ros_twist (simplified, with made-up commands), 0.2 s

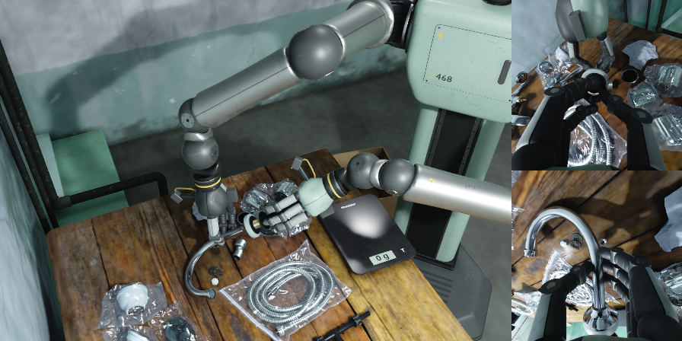R 544 -424 69, 11 22 -97, -94 -30 -17, 11, tips 0 -15 144, 23 11 146, 0 14 146, -23 11 146. L 491 -318 135, 39 -73 -56, -89 -15 -43, 22, tips 0 14 144, 23 -5 142, 0 -25 148, -23 -3 143. Camera 1275 13 1111, -65 -31 -70, -42 91 -1

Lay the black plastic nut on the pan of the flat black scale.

right_twist: {linear: {x: -0.001, y: 0.001, z: 0.012}, angular: {x: 0.00, y: 0.00, z: 0.00}}
right_gripper: {position: 0.000}
right_thumb: {thumb_x: 0.000, thumb_y: 0.000, thumb_z: 0.000}
right_index: {index_x: 0.000, index_y: 0.000, index_z: 0.000}
right_middle: {middle_x: 0.000, middle_y: 0.000, middle_z: 0.000}
right_ring: {ring_x: 0.000, ring_y: 0.000, ring_z: 0.000}
left_twist: {linear: {x: -0.033, y: 0.059, z: 0.038}, angular: {x: 0.03, y: -0.01, z: -0.04}}
left_gripper: {position: 0.007}
left_thumb: {thumb_x: 0.000, thumb_y: 0.008, thumb_z: 0.005}
left_index: {index_x: 0.000, index_y: 0.001, index_z: 0.006}
left_middle: {middle_x: 0.000, middle_y: -0.006, middle_z: 0.001}
left_ring: {ring_x: 0.000, ring_y: 0.000, ring_z: 0.000}
